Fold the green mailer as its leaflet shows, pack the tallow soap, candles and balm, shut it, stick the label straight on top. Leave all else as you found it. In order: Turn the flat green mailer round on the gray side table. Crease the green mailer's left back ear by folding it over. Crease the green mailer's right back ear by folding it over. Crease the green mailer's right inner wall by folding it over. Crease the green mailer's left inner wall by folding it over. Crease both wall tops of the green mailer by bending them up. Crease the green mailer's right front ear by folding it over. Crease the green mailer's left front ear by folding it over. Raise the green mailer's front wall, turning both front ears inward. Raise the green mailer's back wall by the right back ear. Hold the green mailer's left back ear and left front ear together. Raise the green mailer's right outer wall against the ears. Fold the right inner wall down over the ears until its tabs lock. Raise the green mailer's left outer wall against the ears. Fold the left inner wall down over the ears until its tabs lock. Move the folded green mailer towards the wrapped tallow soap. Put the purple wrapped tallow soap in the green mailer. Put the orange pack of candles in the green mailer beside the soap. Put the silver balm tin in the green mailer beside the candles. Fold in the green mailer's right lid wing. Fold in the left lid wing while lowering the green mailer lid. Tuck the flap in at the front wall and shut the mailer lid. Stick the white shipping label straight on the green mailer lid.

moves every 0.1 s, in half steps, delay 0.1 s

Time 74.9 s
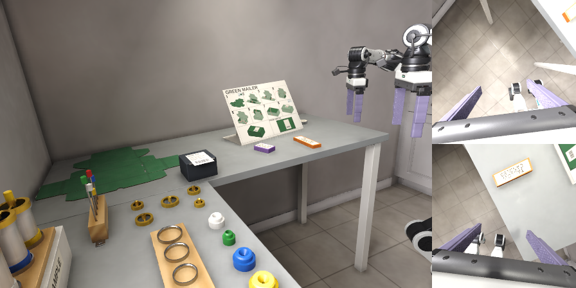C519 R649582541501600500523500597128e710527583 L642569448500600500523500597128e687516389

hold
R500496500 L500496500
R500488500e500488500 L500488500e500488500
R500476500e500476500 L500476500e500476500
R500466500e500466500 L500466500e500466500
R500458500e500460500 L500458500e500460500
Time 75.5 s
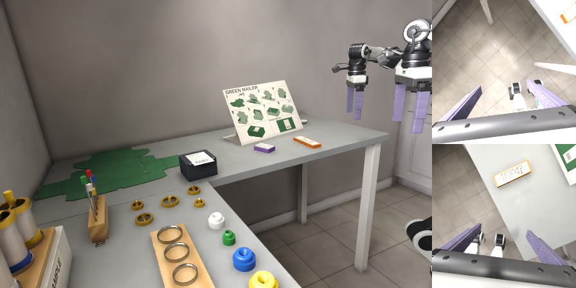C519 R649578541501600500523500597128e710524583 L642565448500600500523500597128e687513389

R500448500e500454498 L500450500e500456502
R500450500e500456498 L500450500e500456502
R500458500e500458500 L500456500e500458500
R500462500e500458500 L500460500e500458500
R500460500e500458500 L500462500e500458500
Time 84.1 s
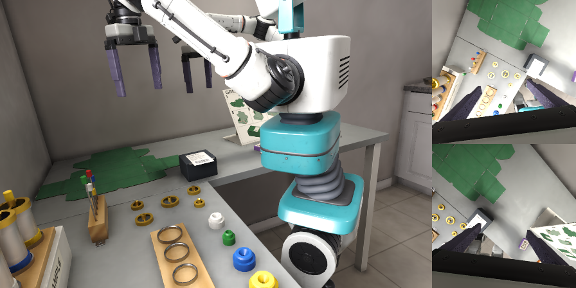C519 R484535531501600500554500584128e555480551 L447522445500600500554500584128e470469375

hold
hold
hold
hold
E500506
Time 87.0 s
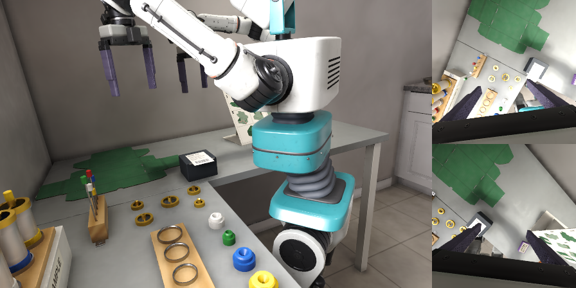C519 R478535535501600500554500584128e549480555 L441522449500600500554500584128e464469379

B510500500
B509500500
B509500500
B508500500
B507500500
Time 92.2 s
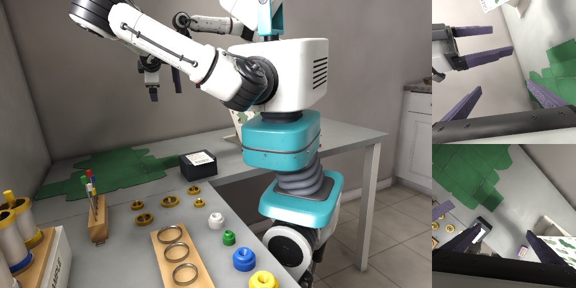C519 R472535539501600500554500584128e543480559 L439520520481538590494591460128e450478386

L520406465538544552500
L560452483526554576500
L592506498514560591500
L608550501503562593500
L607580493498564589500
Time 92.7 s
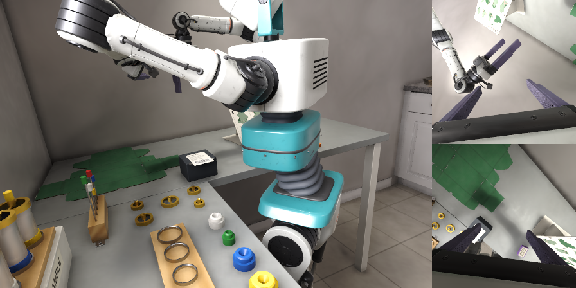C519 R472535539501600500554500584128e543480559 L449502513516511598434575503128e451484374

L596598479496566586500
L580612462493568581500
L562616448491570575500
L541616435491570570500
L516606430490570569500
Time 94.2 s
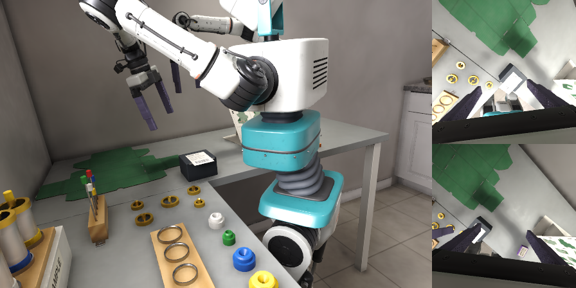C519 R472535539501600500554500584128e543480559 L450551477519597511531483594128e453472398

L456482483491524523500
L465484487492518517500
L475488490494514513500e500500504
L484492494495508508500
L492496498
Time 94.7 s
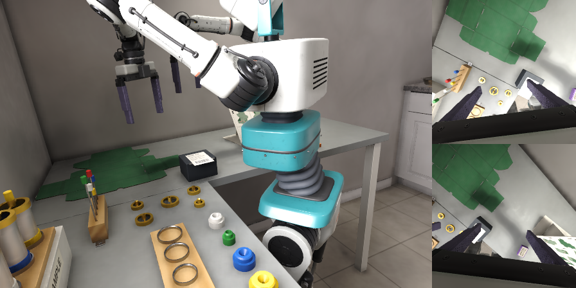C519 R472535539501600500554500584128e543480559 L439547473501600501553499585128e454470400

hold
hold
R496506498500502500460 L497504499503500501460
R481538489500508500460 L476516492513504499460e477532460
R463572479500516500460 L448528486524506496460e465556435
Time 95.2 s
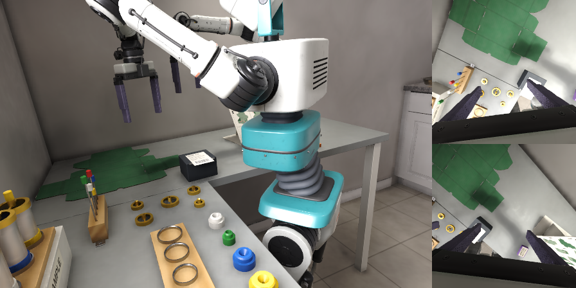C519 R472535539500600500554500584128e543480559 L438546473500600501554500584128e454470400

R453590471499518498500 L429546486526506495500
R451590472500518500460 L427558490519506497460e469564463
R455588474498520501460 L435566502512508500460e469564489
R455588474499520503462 L441574512507508503460
R452588474501518502500 L448582522500508504476
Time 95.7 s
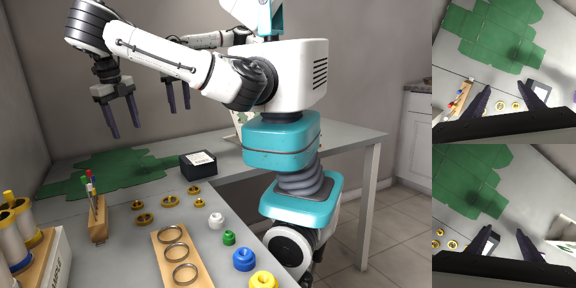C519 R460558532501600499568500574059e531489555 L421559470504598518559483579065e445487388

R452586474500518500500 L455584527495508503500
R452588474498520501500 L459586529492506503500
R453588476499520503500e454544463 L462586529492506505500
R456588476501520502500 L466586529489508505500e490550569
R458588475501520502500 L469588525487508506500e492562572
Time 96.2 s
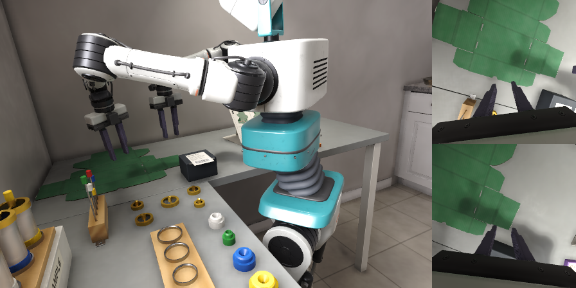C519 R446585524501600499581500558042e515505544 L407585478502599513566489575041e439502406

R465594480501518502500 L474594519484508505500e500560577
R474590486502516503500 L480588513482506505500
R487556494501512502500 L488552508489504505500
R497518499 L497516502
hold
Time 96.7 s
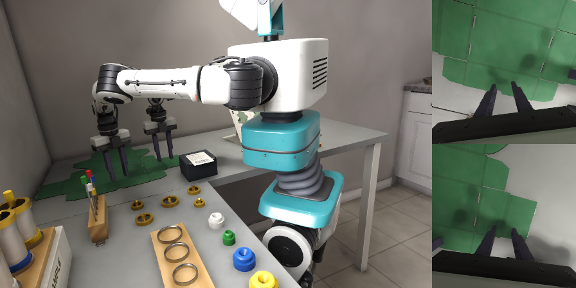C519 R439605520501600500589499546042e509517536 L402605482500600500570500571041e440513421

hold
hold
R498500501
R500508500 L500508500
R502524499 L500524500
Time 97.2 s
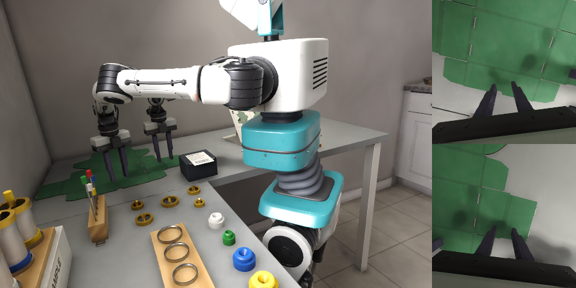C519 R439605520500600500589500546042e509516536 L402605482499600500570500571041e440513420

R500534500 L500534500
R500530500 L500532500
R500520500 L500520500
R500508500
hold
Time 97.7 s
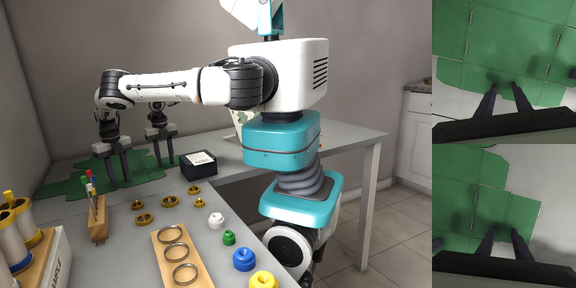C519 R439610520500600500589500546042e509520535 L402611481499600501570500571041e440517422

hold
R507508503500496500500 L512508497499496498500
R513508506500492500500 L524506496499492498500
R520508516500486500500 L541508497499486498500
R525508527500480500500 L552508500500480500500
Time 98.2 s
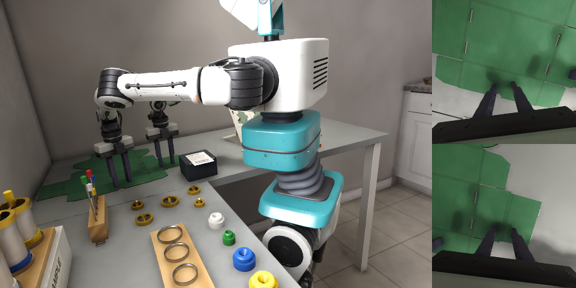C519 R441610521500600500586500551041e510519538 L406611481499600500565500576041e439515420

R523508540500478500500 L558508508500478500500
R518508546500478500500 L555508515499478498500
R516508542500482500500 L546508516499482498500
R512508533500486500500 L533508514499488498500
L520508509
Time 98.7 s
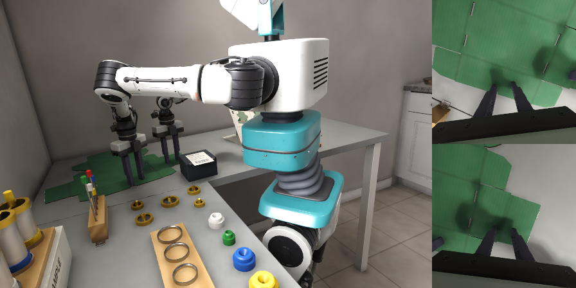C519 R445610529500600500577500564041e514518545 L417611484499600501552500585042e439512419

R502508511
hold
hold
R502506518500492500500 L517506508
R505506530500484500500 L532506513
R509506544501478502500 L547506522
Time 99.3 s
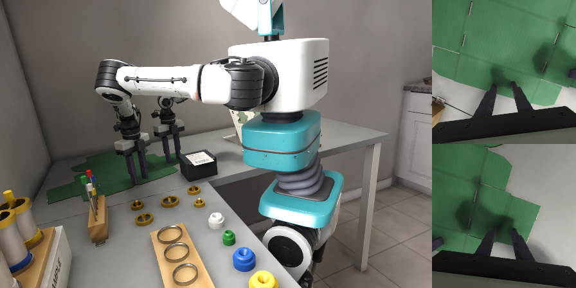C519 R446610533500600500571500570041e516519547 L421611486499600500551500586041e440511420

R515506552501476502500 L557506530e509492528
R520506556500476500500 L562506536e513488535
R523506554500478500500 L561506539
R523506554500480500500 L558506541
R523506557500482500500 L557506544
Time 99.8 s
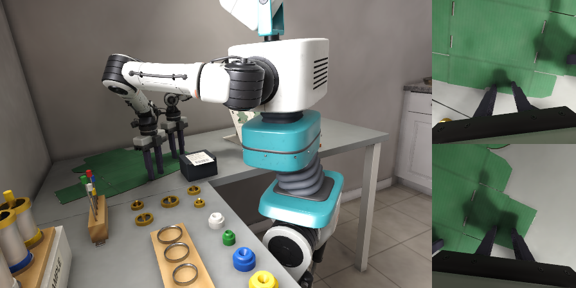C519 R450610545500600500557500582041e520518553 L435611494499600500551500586041e442508427

R523506557500482500500 L555506545
R520506556500482500500 L551506546
R515506545502486499500 L541506538
R511506531502490499500 L528506529
R508506519500494500500 L513506516
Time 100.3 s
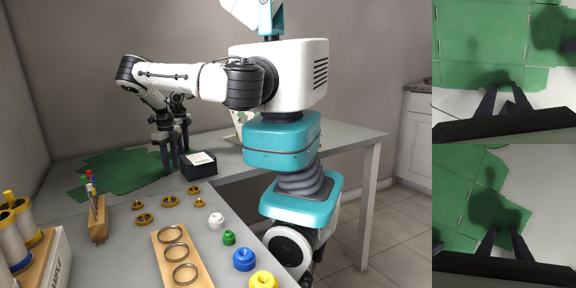C519 R455610558500600500544500590042e526519559 L448611505499600500551500586041e447509437

L504506507
hold
hold
R504506509 L508506509
R508506519 L521506517
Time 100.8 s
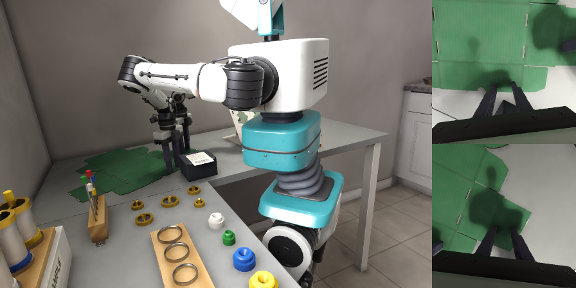C519 R456610560500600500542500591041e527519560 L450611507500600500551500586041e448510440

R514506529 L532506527
R517506537 L539506534
R516506540 L542506539
R516506542 L542506542
R512506545 L538506544e534508545
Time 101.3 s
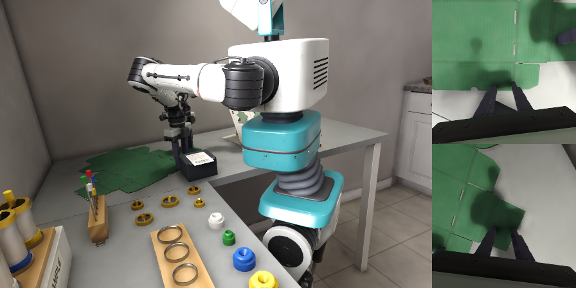C519 R459610568500600500542500591041e530519563 L459611515500600500551500586041e452511446

R509506544 L537506545
R507506536 L528506539
R505506526 L520506530
R503506515 L511506517
hold
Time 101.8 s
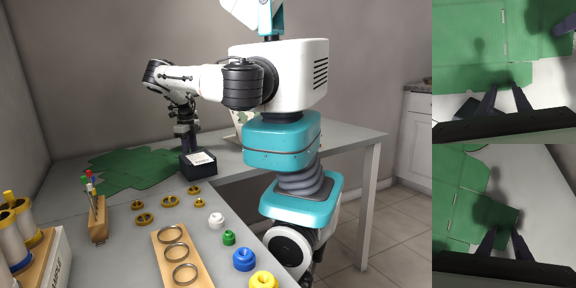C519 R462611577500600500542500591041e532521564 L467611524500600500551500586041e459513455

hold
hold
R498492501 L498492501
R496478500501500502500 L493480500
R482468495503502505500 L458468494502500503500
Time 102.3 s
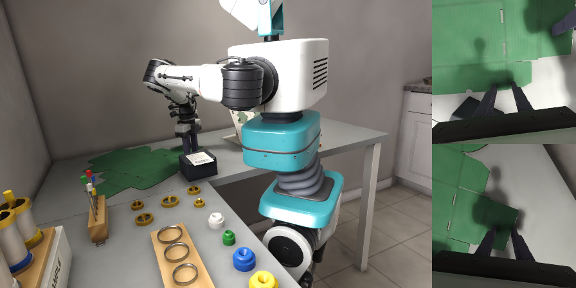C519 R462610577500600500542500591042e533521564 L467610525500600500551500586041e460513456

R470468491507506510500e495470496 L425466484503500508540
R458478487508506512500e492476491 L406478480504500509540
R454488487508506512540 L402490480507502510540
R451494487508506512540 L400496481508502512540
R450494489508506512540 L400498481509502513529
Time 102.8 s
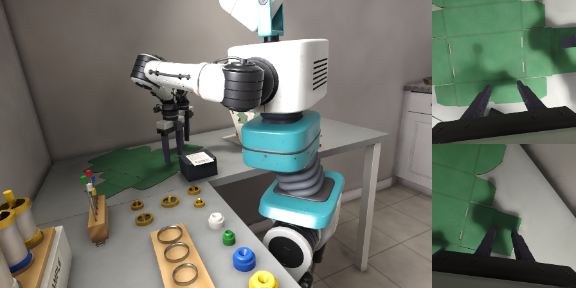C519 R451603574490599507547498588052e530515562 L443604520491599505552500585081e452509446

R452496488506506513540 L401498483509502513500
R452498488507504515530 L401496483509502513500
R452496488506504513500 L402496485510502512500
R452494488506506513500 L402494485510502512500e483502473
R450492489506506513500 L401494483509502511500e485506474
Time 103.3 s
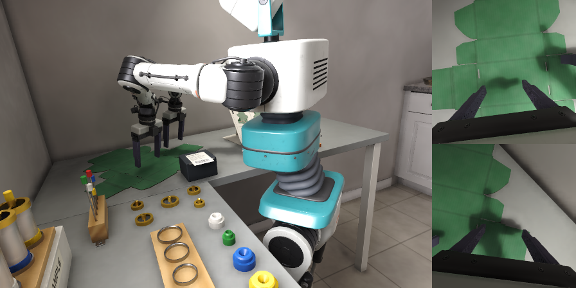C519 R439602571480597513551499586103e525516558 L418603515481597513554499584102e447510439

R452492488504506514500 L402492485508502512500e489510476
R453492490504506514500 L402492485510502512500e487514480
R455492489504504514500 L402492485510504512500
R458504487504504514500 L406502484509502511500
R465514490503504512500 L416512488509502511500
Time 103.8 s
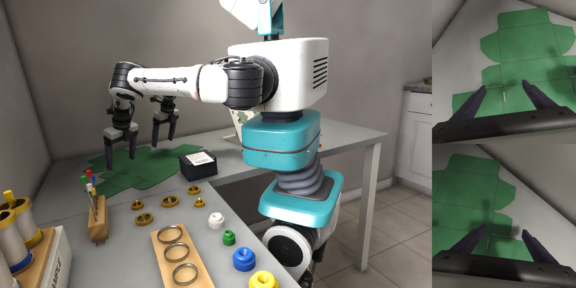C519 R425601568468593519556502583103e519517551 L389601510471593523556497583102e444515432

R478512495503502508500 L448510493
hold
L501498502501500502500
hold
R500500500
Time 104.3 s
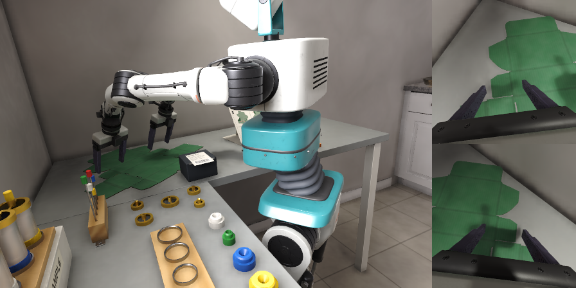C519 R422602567465591521557503582103e518519550 L383602509468591526557497582102e443518432

R499504498 L500504500
R498520497 L502520503
R497538495 L504538507
R496540498 L502540506
R500530500 L499530503
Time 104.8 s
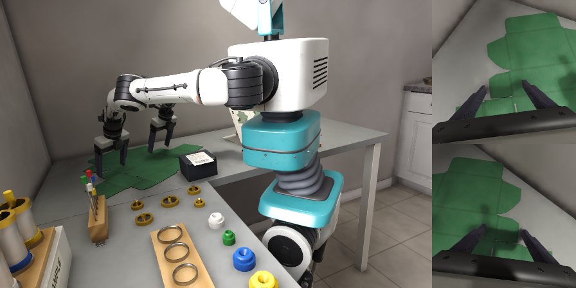C519 R422609566465591521557503582103e517523548 L383609510468591526557497582102e444523434

R500516500 L500514500
R500506500
hold
hold
R496504493 L509506511
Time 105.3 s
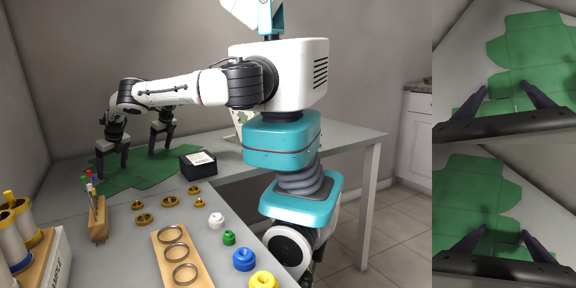C519 R422610566465591521556503582103e516524548 L383610510467591526557497582102e445523435

R491504487 L515504519
R491508487 L514500517496500500500
R495514492 L508498512492500505500
L508494512488500508500
L509490513490500507500
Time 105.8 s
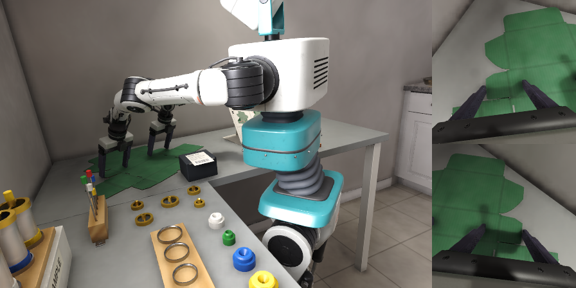C519 R421610565465591522557502582104e516525546 L384609512464591521556503583103e446523438

L509480513506502494500
L511466514524502482500
L512458518532502477500
L514456522532500477500
L516456525531500478500
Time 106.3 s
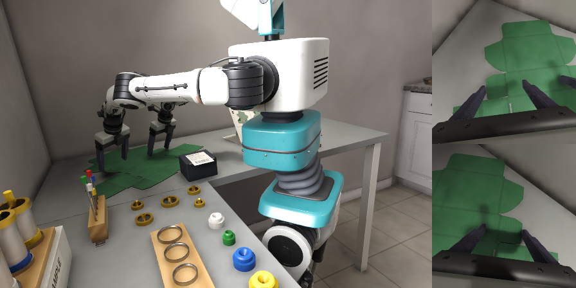C519 R421610566465591522557502582104e516525546 L385601513472591532556488582103e444520433

L521460529527502480500
L524472534518502488500
L528482539510502493468
L532492546504502495500
L532504546502500496464
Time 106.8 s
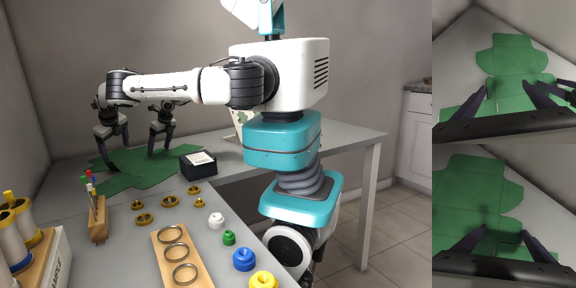C519 R421610566465591522557502582104e515525546 L390590520481587546554471579102e441517426

L531518544
L523524535502500496469
L515534523
L507540515
L495552496
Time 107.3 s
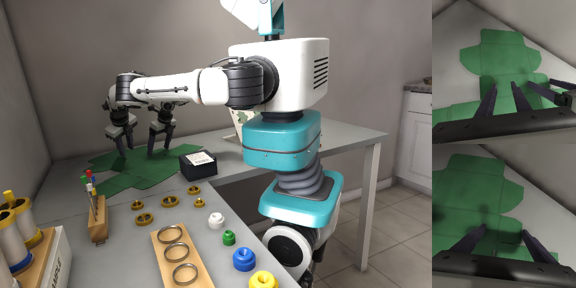C519 R421610565465591522557502582104e515525546 L396597529482587547554469578039e445521435

L485558484
L480552477
L487534484498500501500
R496508491 L495520496
R493504485497500499500 L496522498
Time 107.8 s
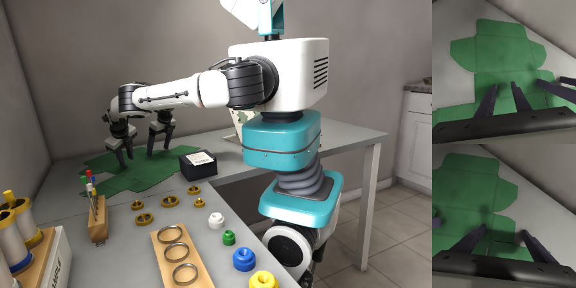C519 R420610565465591522557502582104e515525546 L394605526482587547554469578039e445527434

R491500487502500496500 L496522498
R494498494507500493500
R496496500512500492500
R496492500512500492500
R493478497495500503500
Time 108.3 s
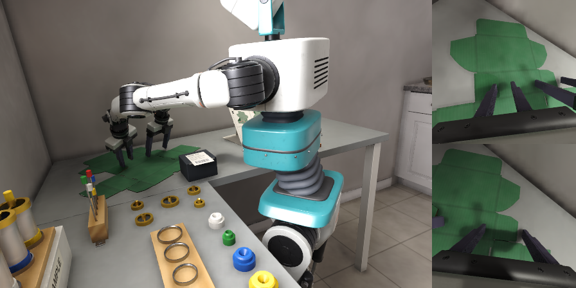C519 R419608563469591528556494582103e511525539 L394606527482587547554469578039e445527434

R495466496478500514500
R495458496470500520500
R492458491468500521500
R487460487470500520500
R486464485475500516500
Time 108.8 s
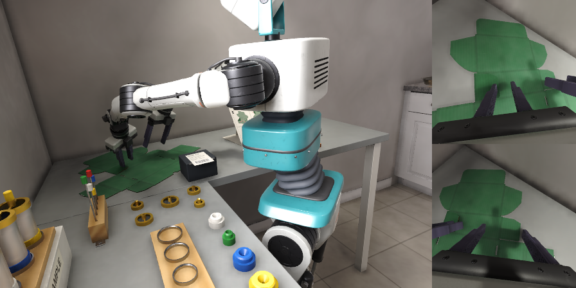C519 R418597560454589506555523580103e521519554 L394606527482587547554469578039e445527434

R483472480485500510500
R478480476495500503468
R474488467
R473494465500500500463
R471506466
